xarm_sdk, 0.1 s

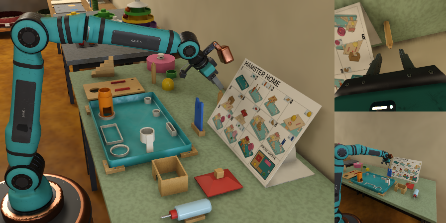R 772 -390 149, 58 -20 -79, 33 94 0, 49. Base. Camera -215 -1269 739, 56 68 -48, 77 -64 0
arm.set_servo_cartesian([772.1, -390.0, 148.7, -180.0, 37.7, 160.6])
arm.set_gripper_position(377)
base.move(0.0, 0.0, 0.0)

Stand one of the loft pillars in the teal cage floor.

arm.set_servo_cartesian([773.8, -391.4, 143.6, -179.8, 38.0, 160.3])
base.move(-0.2, 0.0, 0.0)
